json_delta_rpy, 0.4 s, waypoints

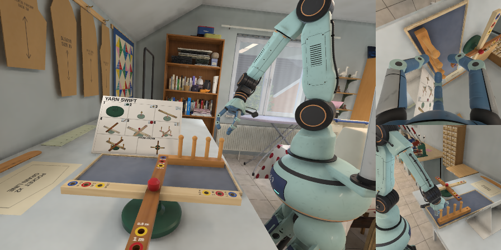R 300 -66 1031, 34 43 -84, 54 64 55, 44, tips 0 -30 146, 26 15 147, -27 15 147. Base. Camera 422 728 1212, 6 -97 -22, -99 -8 8

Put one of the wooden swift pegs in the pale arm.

{"arm": {"position": {"x": 0.2, "y": 0.9, "z": -8.1}, "rotation": {"roll": -0.3, "pitch": 0.4, "yaw": 0.1}, "thumb": {"thumb_x": 0.0, "thumb_y": -0.2, "thumb_z": 0.0}, "index": {"index_x": -0.1, "index_y": 0.0, "index_z": 0.1}, "middle": {"middle_x": -0.1, "middle_y": 0.0, "middle_z": -0.1}}, "base": {"forward": -0.1, "left": 0.0, "turn_left": 0.0}}
